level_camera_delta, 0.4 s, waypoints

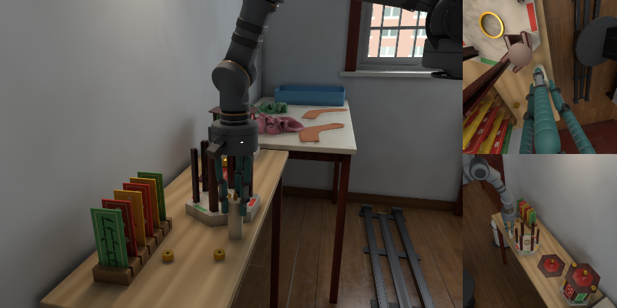R 4 374 751, 0 100 0, 97 0 25, 33. Base. Camera 1214, 0 31 95, 100 1 0

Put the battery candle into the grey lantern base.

R498343511500500500494 B500500500
